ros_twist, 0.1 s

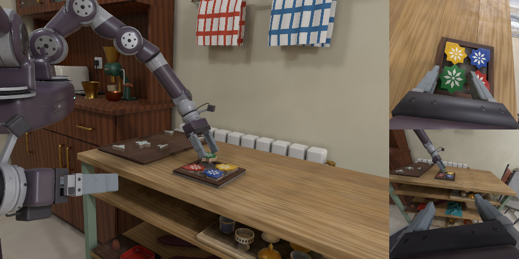R 247 -331 910, 70 67 -26, 71 -64 28, 94. L 583 146 814, 40 -43 -81, -74 -67 -1, 69. Base. Camera 324 -826 1120, 20 95 -22, 98 -20 4

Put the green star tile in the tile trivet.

right_twist: {linear: {x: 0.000, y: 0.000, z: 0.000}, angular: {x: 0.00, y: 0.00, z: 0.00}}
right_gripper: {position: 0.094}
left_twist: {linear: {x: 0.001, y: -0.004, z: -0.006}, angular: {x: 0.00, y: 0.00, z: 0.00}}
left_gripper: {position: 0.058}
cmd_vel: {linear: {x: 0.000, y: 0.000}, angular: {z: 0.00}}
